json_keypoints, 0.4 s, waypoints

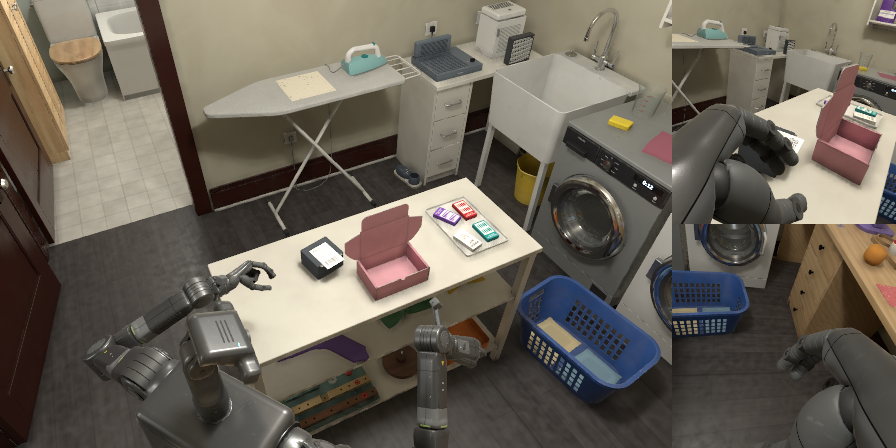R 560 -354 965, 30 16 -94, 45 -89 0, 68, tips 15 5 125, 24 89 125, 6 88 125, -10 40 66, -21 39 60. L 481 241 1025, 43 -70 -58, -90 -33 -28, 25, tips 15 -27 124, 24 -67 125, 6 -66 125, -10 -40 66, -21 -39 59. Base. Camera -289 -463 2209, 63 37 -68, 49 -87 -2
{"right": {"points": [523.6, -372.7, 1077.7, 540.1, -314.8, 964.9, 580.0, -393.3, 964.8], "thumb": [15.0, 5.4, 124.6], "index": [23.8, 88.5, 125.4], "middle": [6.1, 88.4, 125.1], "ring": [-10.0, 40.0, 65.8], "little": [-21.5, 39.1, 60.0]}, "left": {"points": [429.8, 324.7, 1094.3, 461.0, 233.9, 1019.0, 501.3, 248.4, 1031.2], "thumb": [15.3, -26.9, 124.5], "index": [24.1, -66.5, 125.5], "middle": [6.5, -66.5, 125.2], "ring": [-9.9, -40.0, 66.0], "little": [-21.5, -39.1, 59.4]}, "base": [0.0, 0.0, 0.000]}

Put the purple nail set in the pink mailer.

{"right": {"points": [524.7, -373.9, 1076.7, 541.0, -315.8, 964.0, 580.9, -394.4, 963.7], "thumb": [15.1, 5.5, 124.6], "index": [23.8, 88.7, 125.3], "middle": [6.1, 88.7, 125.1], "ring": [-10.0, 40.0, 65.6], "little": [-21.1, 38.3, 59.5]}, "left": {"points": [431.0, 323.4, 1094.3, 462.0, 232.7, 1018.8, 502.1, 247.1, 1031.0], "thumb": [15.4, -26.8, 124.9], "index": [24.1, -66.7, 125.5], "middle": [6.5, -65.9, 125.2], "ring": [-9.9, -40.0, 66.1], "little": [-21.3, -39.1, 59.5]}, "base": [53.3, -86.7, 0.133]}
